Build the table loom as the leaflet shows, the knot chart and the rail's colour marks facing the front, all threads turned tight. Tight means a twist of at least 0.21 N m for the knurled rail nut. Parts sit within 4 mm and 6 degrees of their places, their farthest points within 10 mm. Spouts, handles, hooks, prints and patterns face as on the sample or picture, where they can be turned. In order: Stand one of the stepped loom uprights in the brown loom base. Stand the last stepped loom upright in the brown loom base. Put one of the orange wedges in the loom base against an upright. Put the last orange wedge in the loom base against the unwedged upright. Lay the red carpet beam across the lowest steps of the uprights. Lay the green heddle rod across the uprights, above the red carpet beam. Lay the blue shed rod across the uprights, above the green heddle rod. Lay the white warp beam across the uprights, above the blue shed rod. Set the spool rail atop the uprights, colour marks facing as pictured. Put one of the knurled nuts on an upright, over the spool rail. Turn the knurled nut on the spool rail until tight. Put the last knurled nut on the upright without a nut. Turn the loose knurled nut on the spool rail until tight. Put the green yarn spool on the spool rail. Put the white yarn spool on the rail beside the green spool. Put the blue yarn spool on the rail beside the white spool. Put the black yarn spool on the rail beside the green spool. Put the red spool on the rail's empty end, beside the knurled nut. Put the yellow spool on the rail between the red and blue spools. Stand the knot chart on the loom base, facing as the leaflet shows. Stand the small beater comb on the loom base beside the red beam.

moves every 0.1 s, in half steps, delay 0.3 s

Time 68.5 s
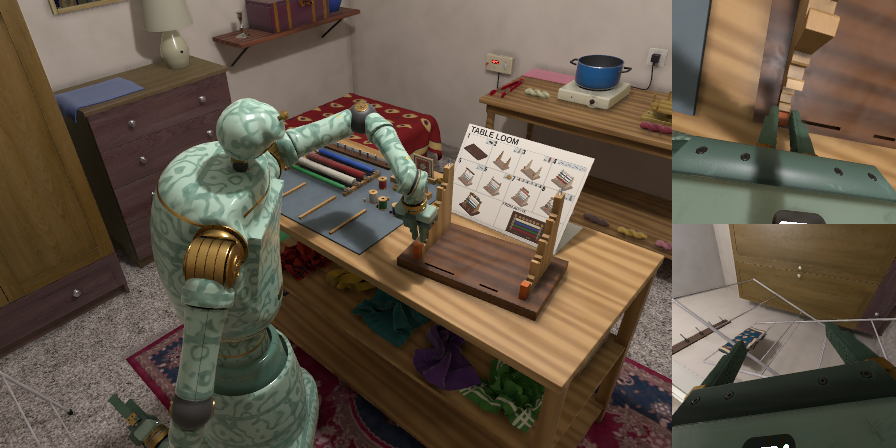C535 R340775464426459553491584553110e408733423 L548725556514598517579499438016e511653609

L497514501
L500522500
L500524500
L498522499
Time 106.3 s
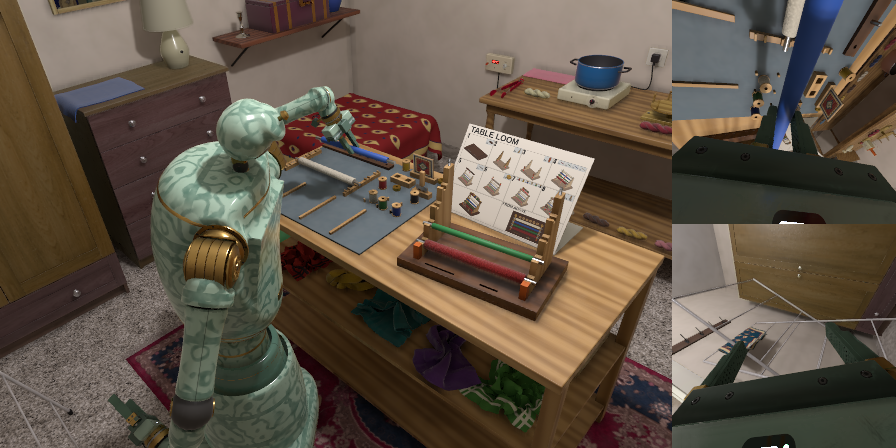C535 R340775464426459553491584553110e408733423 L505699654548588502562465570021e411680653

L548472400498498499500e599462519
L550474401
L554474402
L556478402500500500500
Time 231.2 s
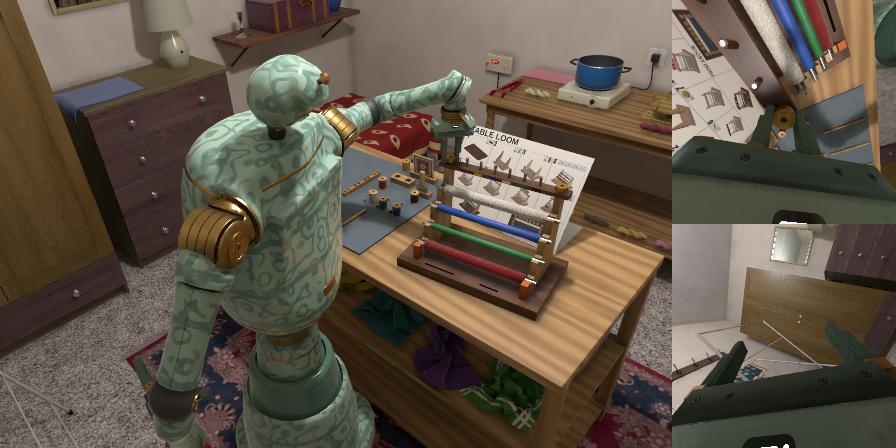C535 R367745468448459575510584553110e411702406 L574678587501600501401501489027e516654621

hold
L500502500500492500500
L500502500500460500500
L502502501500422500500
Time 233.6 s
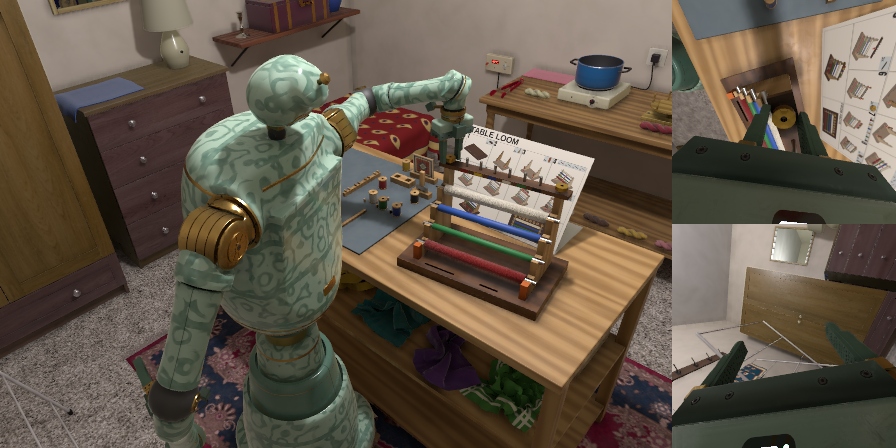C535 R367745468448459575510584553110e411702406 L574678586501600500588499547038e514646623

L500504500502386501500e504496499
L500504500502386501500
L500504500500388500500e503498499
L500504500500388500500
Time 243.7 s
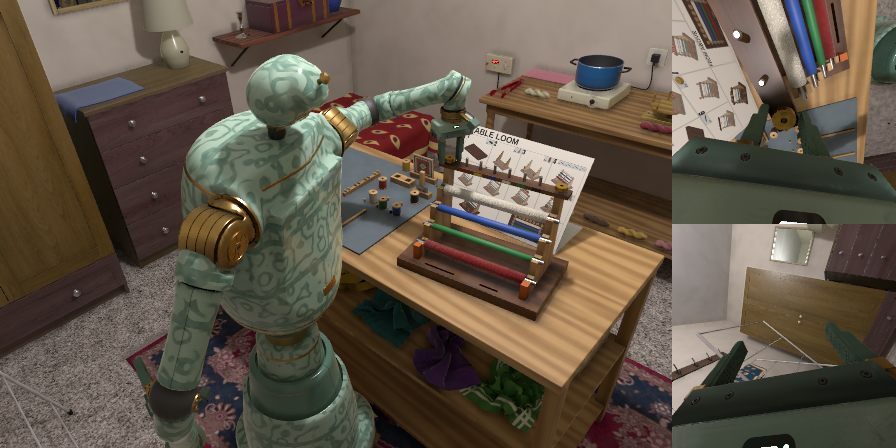C535 R367745468448459575510584553110e411702406 L574679587501600500403501474042e515654621

L488474513504492501500
L476494528504480501500e478482510
L465516539506470502500e460494513
L459530544507464504500e454498513
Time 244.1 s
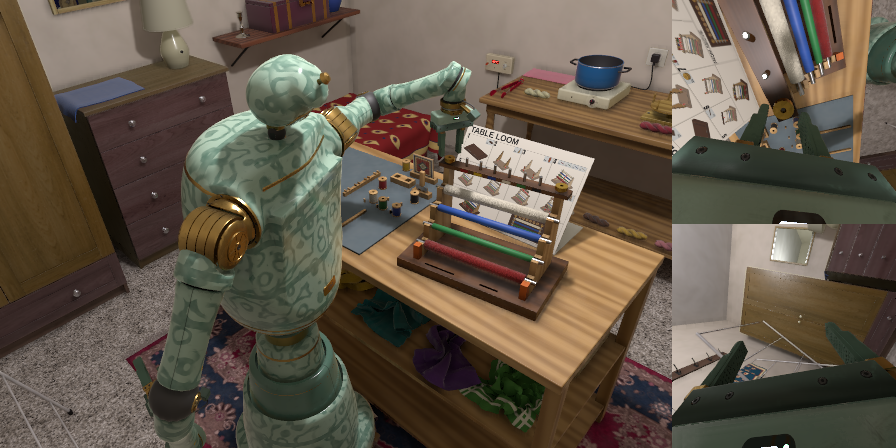C535 R367745468448459575510584553110e411702406 L573672587501600500404501472042e516650622

L460536542507462504500
L462538540507462504500
L462540540506464506500
L462542540506464506500
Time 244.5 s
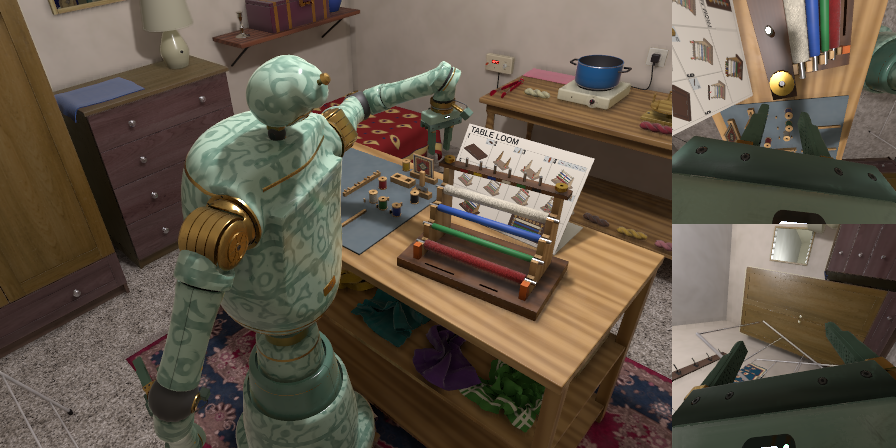C535 R366745468448459575510584553110e411702406 L566675595499600504412501453042e508650624

L463544539506462506500
L461544536506462506500
L461544536506462506500
L463544537505464506500
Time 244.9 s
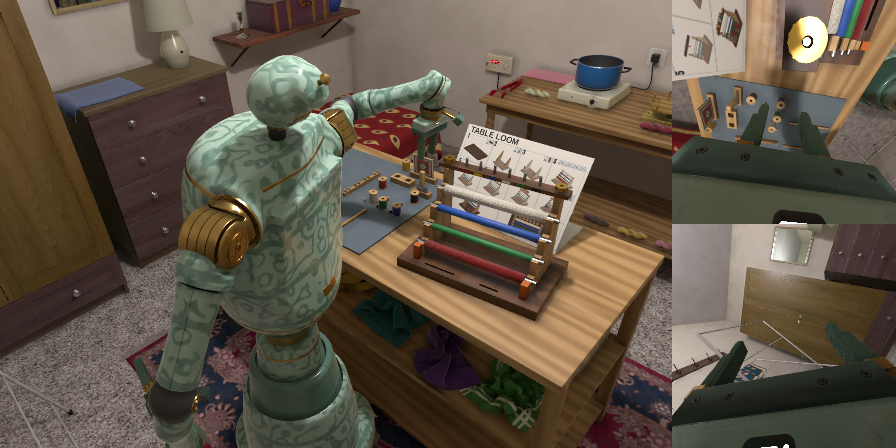C535 R367745468448459575510584553110e411702406 L558683603494600507428500431042e498653625

L463544537504464508500
L464544535504464508500
L464544535504462508500
L464546535504462508500
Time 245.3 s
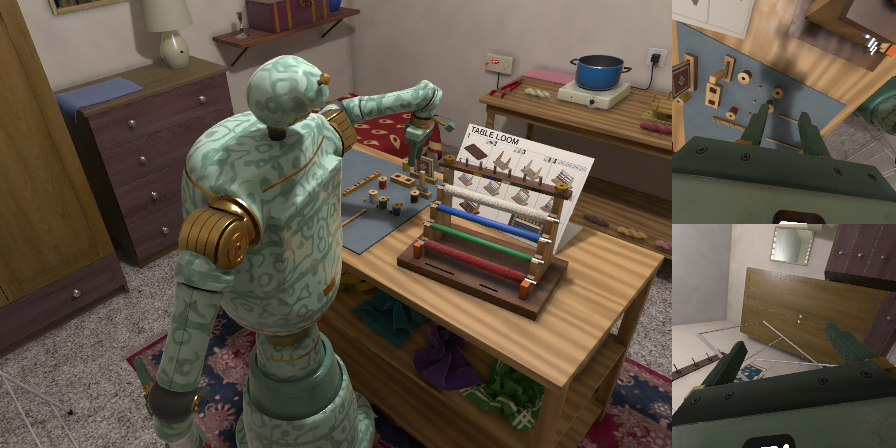C535 R367745468448459575510584553110e411702406 L550691611487599508449500414042e490656625

L464546535502462507500e471514493
L464546533502464507500
L465548531502464507500
L465548531502464507500
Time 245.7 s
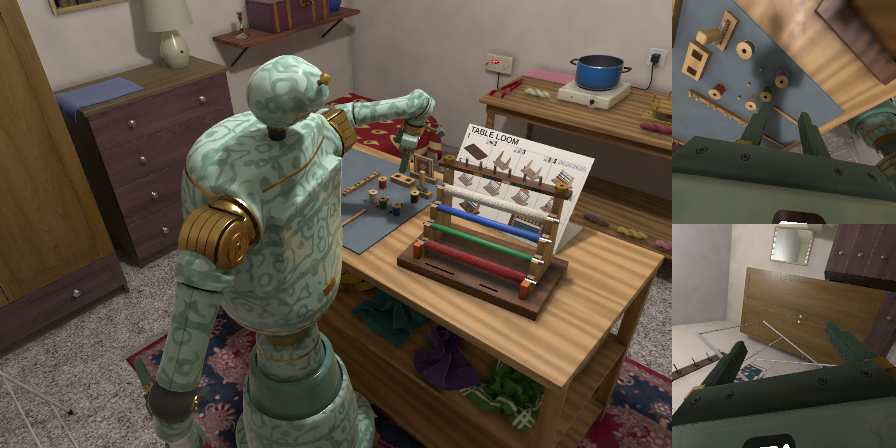C535 R367745468448459575510584553110e411702406 L543700618480598505475500403042e483659623

L465550531499462508500
L468550528499462508500
L470552528499464508500
L473552525500464506500
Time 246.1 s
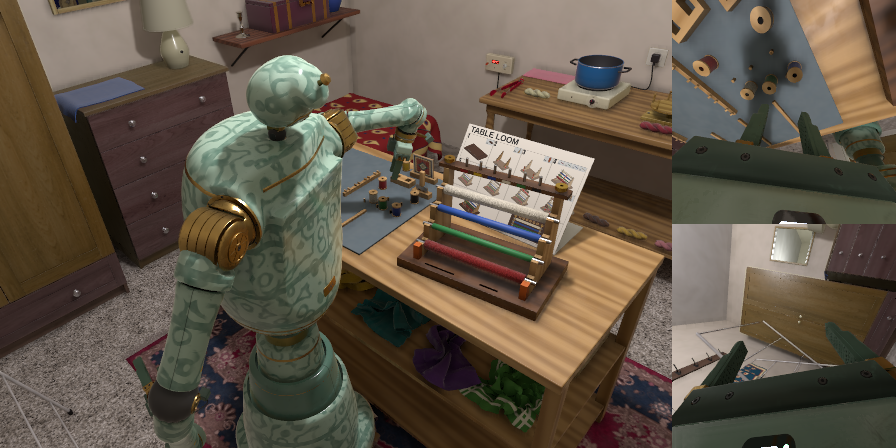C535 R367745468448459575510584553110e411702406 L536710625474597500502500400042e477664621

L474552521498466506500e493524487
L483546514499474504500
L491536508501486503500
L497520503
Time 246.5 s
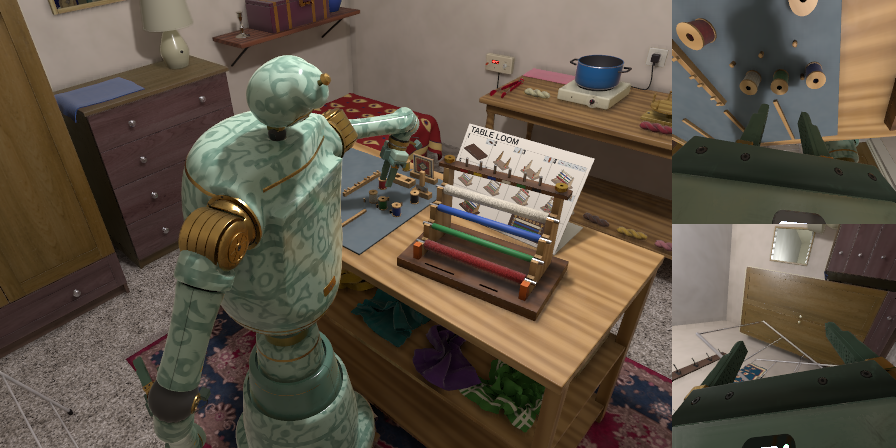C535 R367745468448459575510584553110e411702406 L529720631470595491529500404042e475668619

L499508502500500500500
hold
hold
hold
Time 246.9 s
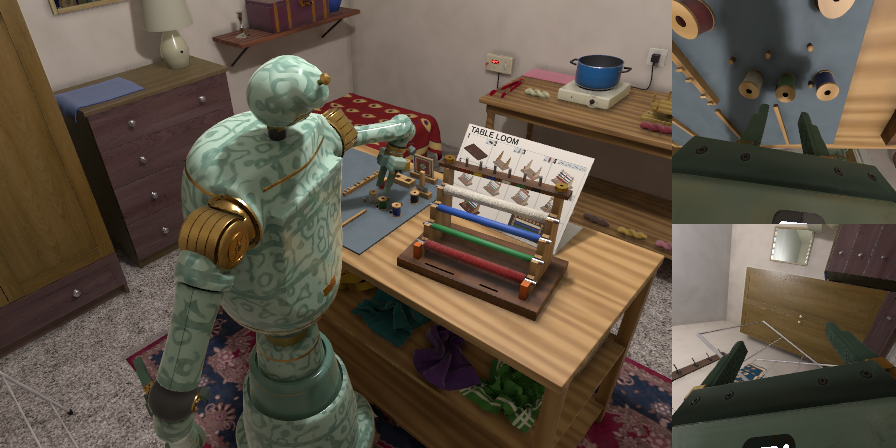C535 R367745468448459575510584553110e411702406 L528726632469594488537500407042e475674616

hold
hold
hold
L499502502
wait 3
L498520499
L498536499
L498548499
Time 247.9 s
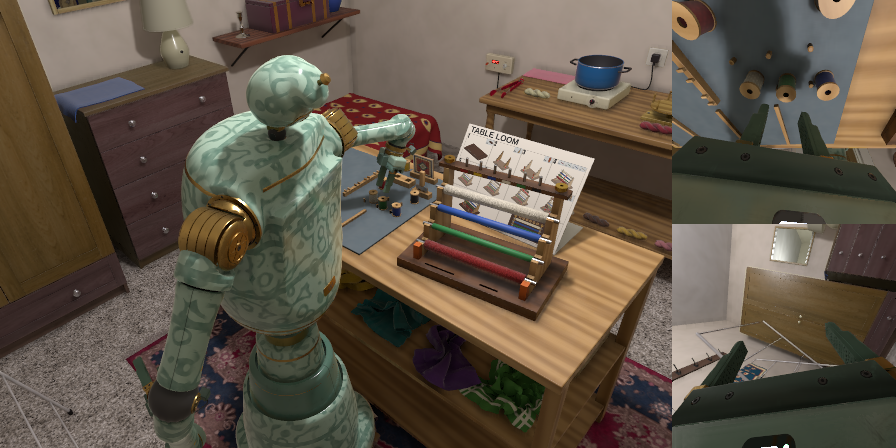C535 R367745468448459575510584553110e411702406 L528726633469594487537500407042e475674616

L499550502
L499546502e504508495
L500538500
L499528502
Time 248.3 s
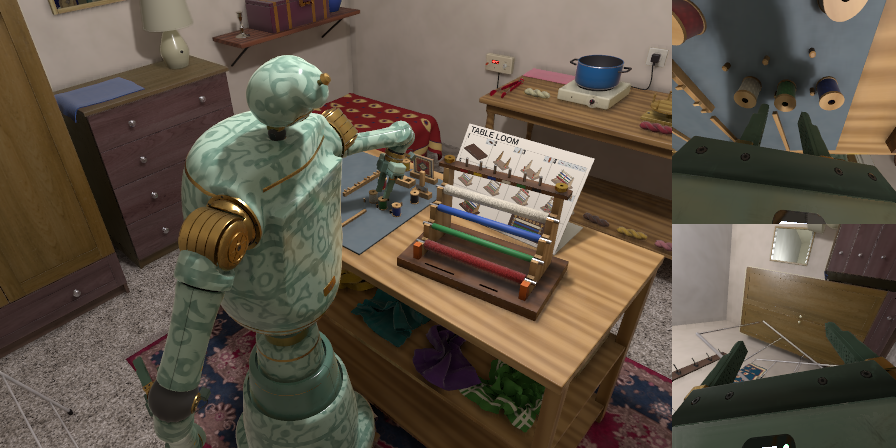C535 R367745468448459575510584553110e411702406 L527733633469594487537500407042e476678614

L500522500
L500514500
L500508500
hold
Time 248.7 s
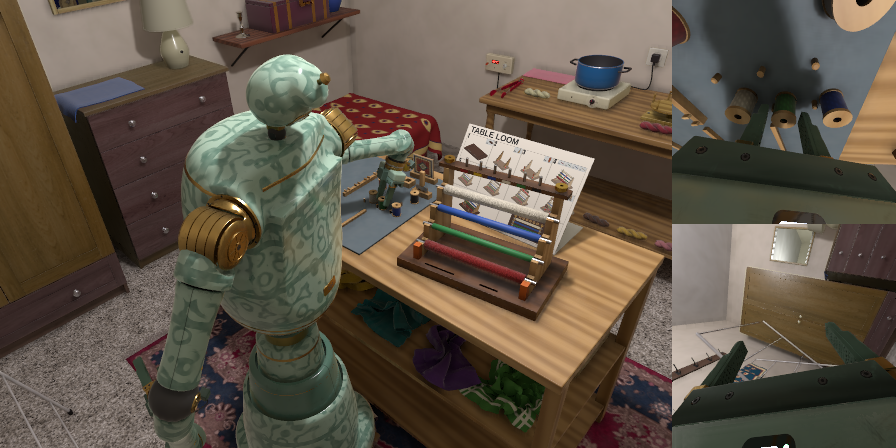C535 R367745468448459575510584553110e411702406 L527739633469594487537500407042e477682611

hold
L501502503500498500460
L501502503500498500460
L500504500500500500469
L500504500
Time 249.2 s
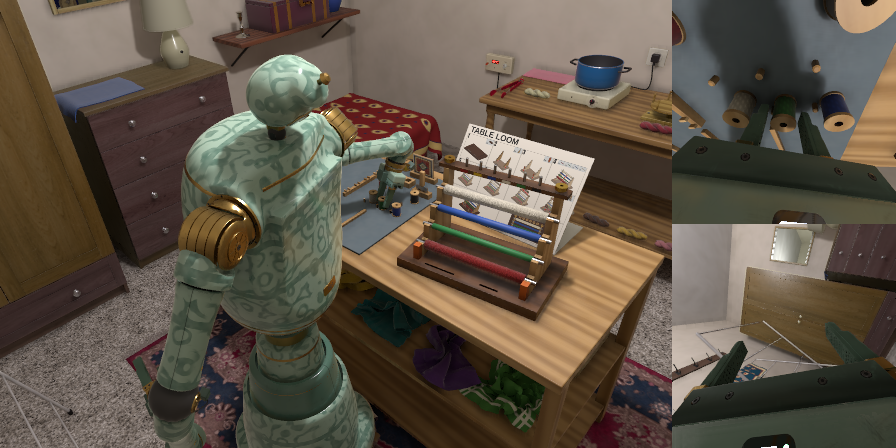C535 R367745468448459575510584553110e411702406 L527740633469594487537500407042e477683611

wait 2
L500482500
L500462500
L504454499
L512456495500498500500
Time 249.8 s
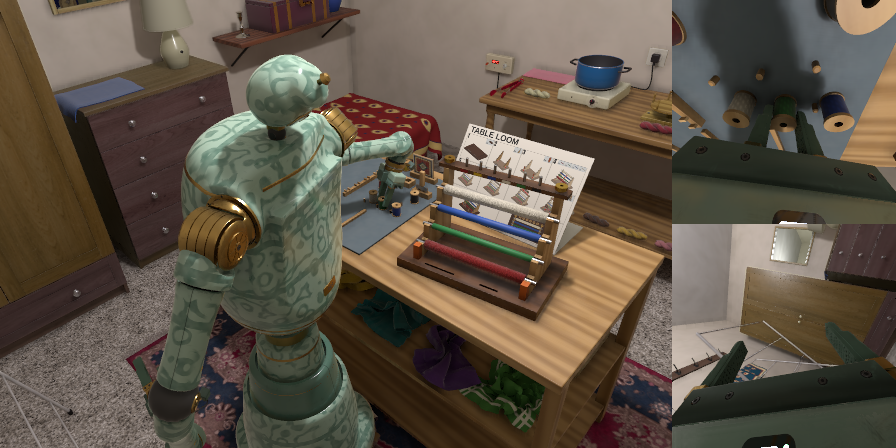C535 R367745468448459575510584553110e411702406 L527740633469594487538500407031e478683611

L532452485500488500500
L552446475500476500500
L570440465500468500500
L580438458500464500500
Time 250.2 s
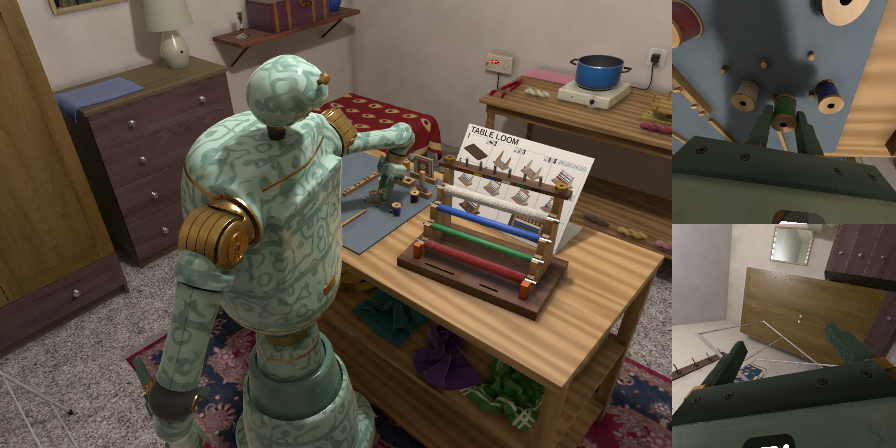C535 R367745468448459575510584553110e411702406 L528731632470594488538500407031e476676615

L585438456497462501500e561442526
L587440452497462501500e563464514
L585442451500462500500e562466509
L585440449500462500500e561470505
